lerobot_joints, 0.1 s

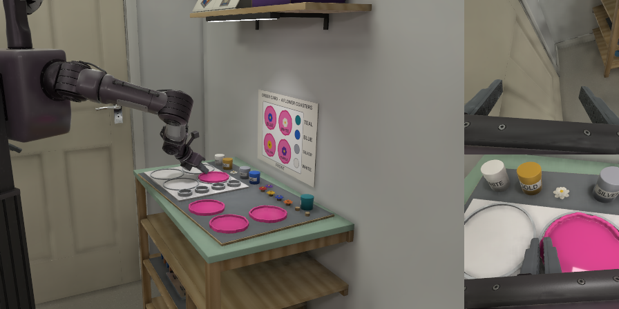R joints 65 57 -99 96 -15 -47 -67, 611 -289 838, 73 -17 -66, -22 -98 0, 6. L joints -15 118 -80 112 62 12 -124, 304 497 918, 78 -23 -58, -53 -74 -42, 110. Torso joints 743. Base. Camera -790 -1325 1389, 81 52 -27, 54 -84 0
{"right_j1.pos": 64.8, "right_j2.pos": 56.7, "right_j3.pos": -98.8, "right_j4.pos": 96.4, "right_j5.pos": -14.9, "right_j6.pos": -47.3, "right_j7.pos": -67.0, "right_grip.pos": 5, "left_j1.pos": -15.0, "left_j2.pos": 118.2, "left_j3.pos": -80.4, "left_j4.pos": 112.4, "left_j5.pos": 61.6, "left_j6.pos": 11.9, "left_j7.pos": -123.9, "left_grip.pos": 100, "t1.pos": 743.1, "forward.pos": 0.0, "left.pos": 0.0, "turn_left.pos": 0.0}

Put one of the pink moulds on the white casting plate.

{"right_j1.pos": 64.8, "right_j2.pos": 56.7, "right_j3.pos": -98.9, "right_j4.pos": 96.3, "right_j5.pos": -14.7, "right_j6.pos": -47.3, "right_j7.pos": -67.1, "right_grip.pos": 16, "left_j1.pos": -15.0, "left_j2.pos": 118.2, "left_j3.pos": -80.4, "left_j4.pos": 112.4, "left_j5.pos": 61.6, "left_j6.pos": 11.9, "left_j7.pos": -123.9, "left_grip.pos": 100, "t1.pos": 743.1, "forward.pos": 0.0, "left.pos": 0.1, "turn_left.pos": 0.0}
